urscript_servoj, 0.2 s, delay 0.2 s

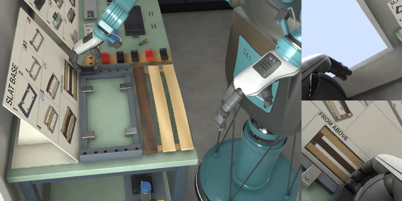R joints 79 61 -73 104 45 -73 67, 581 -350 49, 0 0 -100, 94 -35 0, 41, tips 15 19 124, 22 75 125, 4 76 125. L joints 118 53 -50 105 83 -115 46, 468 290 397, 0 0 -100, -100 0 0, 96, tips 15 12 123, 21 -106 124, 4 -106 125. Torso joints 228. Base. Camera 876 658 961, -33 -61 -72, -89 46 2
servoj([1.3798, 1.0684, -1.2758, 1.8212, 0.7895, -1.2797, 1.1722]) # right
rq_move(145) # right
set_thumb([0.015, 0.019, 0.124]) # right
set_index([0.022, 0.075, 0.125]) # right
set_middle([0.004, 0.076, 0.125]) # right
servoj([2.0608, 0.9205, -0.8776, 1.8247, 1.4542, -2.0107, 0.8043]) # left
rq_move(0) # left
set_thumb([0.015, 0.012, 0.123]) # left
set_index([0.021, -0.106, 0.124]) # left
set_middle([0.004, -0.106, 0.125]) # left
set_torso([0.228])
set_base([0.000, 0.000, 0.0000])

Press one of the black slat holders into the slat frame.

servoj([1.3444, 1.0587, -1.2866, 1.7971, 0.7598, -1.2422, 1.1835]) # right
rq_move(184) # right
set_thumb([0.019, 0.061, 0.108]) # right
set_index([0.020, 0.047, 0.116]) # right
set_middle([0.004, 0.060, 0.120]) # right
servoj([2.0614, 0.9159, -0.8801, 1.8193, 1.4509, -2.0102, 0.8025]) # left
